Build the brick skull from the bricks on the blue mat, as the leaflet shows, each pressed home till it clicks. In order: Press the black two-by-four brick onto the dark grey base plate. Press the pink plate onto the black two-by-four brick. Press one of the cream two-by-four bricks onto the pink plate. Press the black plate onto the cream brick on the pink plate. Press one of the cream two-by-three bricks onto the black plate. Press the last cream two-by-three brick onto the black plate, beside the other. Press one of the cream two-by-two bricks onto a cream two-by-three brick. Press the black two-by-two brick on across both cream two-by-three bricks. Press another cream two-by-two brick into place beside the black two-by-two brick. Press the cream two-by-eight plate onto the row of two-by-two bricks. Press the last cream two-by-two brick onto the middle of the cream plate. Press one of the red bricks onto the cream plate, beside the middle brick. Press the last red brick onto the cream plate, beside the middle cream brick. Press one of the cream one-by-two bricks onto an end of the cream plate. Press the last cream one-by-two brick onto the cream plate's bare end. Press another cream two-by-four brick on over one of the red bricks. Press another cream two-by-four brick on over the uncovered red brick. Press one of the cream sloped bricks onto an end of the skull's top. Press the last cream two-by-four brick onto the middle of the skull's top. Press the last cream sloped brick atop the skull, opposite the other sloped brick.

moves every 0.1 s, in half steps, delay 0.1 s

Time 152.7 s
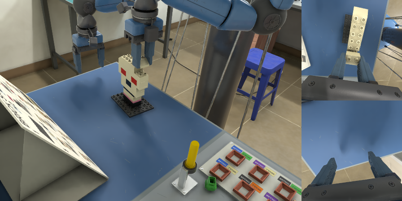C537 R452621463500600500418500443080e521547500 L501589418501600500582500557031e579547418

L501520498
L500526500
L500522500
L499516502
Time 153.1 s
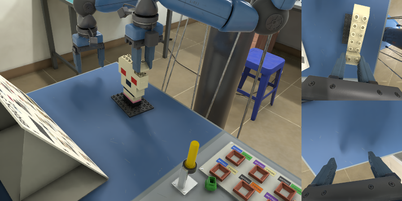C537 R452621463500600500418500443080e521547500 L501594418500600500582500557031e580547418

L499510502
L499508502
L500508500
L500510500
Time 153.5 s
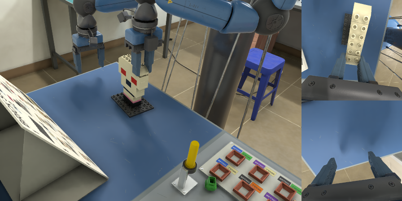C537 R452621463500600500418500443080e521547500 L501596418500600499582500557031e580547418

L500514500
L500516500
hold
hold
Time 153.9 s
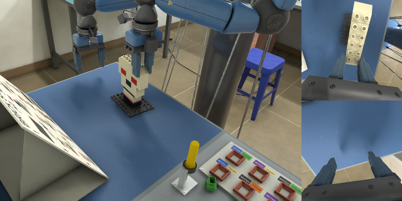C537 R452621463500600500418500443080e521547500 L501597418500600500582500557031e580547418

L500516500
L500518500
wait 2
L500510500500500500510
L500504500500500500511
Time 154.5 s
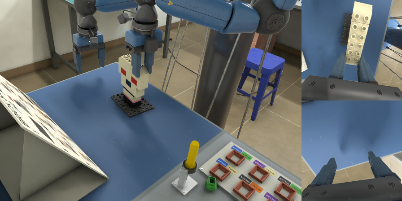C537 R452621463500600500418500443080e521547500 L501597418500600500582501557031e580547418

L500502500
hold
hold
L502496501
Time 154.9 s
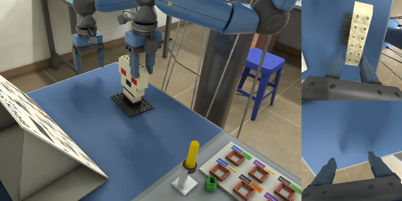C537 R451621463500600500418500443080e521547500 L500597418500600500582500557042e580547418

L502486501
L498474499
L487464496
L473460492501500498538
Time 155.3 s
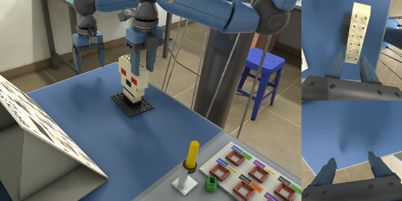C537 R452621463500600500418500443080e521547500 L500593418499600499582501557042e579547418

L453460484
L435464479500500500500
L426466477
L426470477
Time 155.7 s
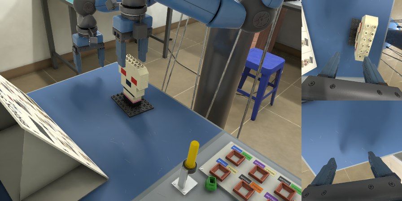C537 R452621463500600500418500443080e521547500 L489585414500600500582500557071e564545417

L433476479
L445486482
L464496488
L481504494
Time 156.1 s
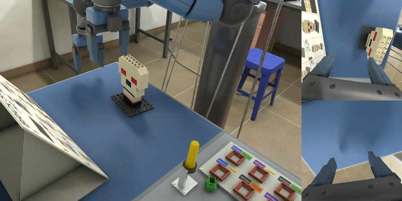C537 R452621463500600500418500443080e521547500 L475581410500600500582500557080e552541415

L492504498
hold
hold
hold
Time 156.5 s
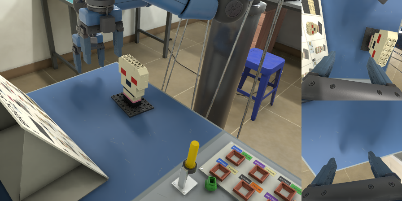C537 R452621463500600500418500443080e521547500 L474581409500600500582500557080e551541415

hold
hold
hold
hold
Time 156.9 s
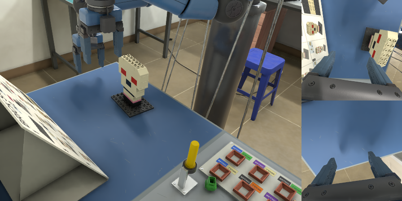C537 R452621463500600500418500443080e521547500 L474581409500600500582500557080e551541415

hold
hold
hold
hold
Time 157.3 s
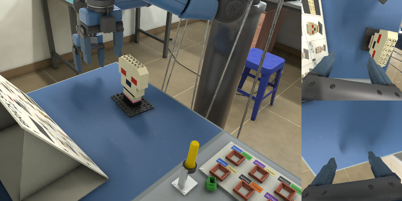C537 R452621463500600500418500443080e521547500 L474581409500600500582500557080e551541415

done
